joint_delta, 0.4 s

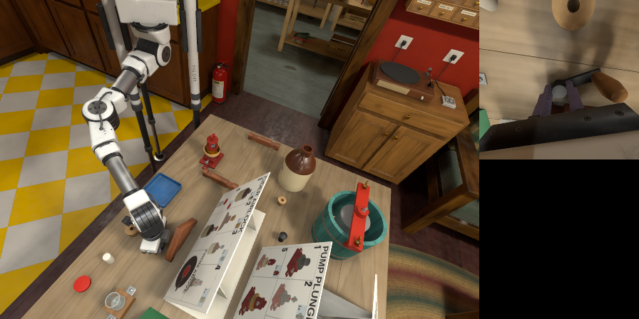R joints 31 82 -100 59 -92 77 -47, 885 -13 780, 0 0 -100, -97 25 0, 27. Torso joints 662. Base. Camera 1189 122 1613, -61 20 -77, 17 98 11

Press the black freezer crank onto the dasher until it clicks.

R513532513531515527513473 B500500500
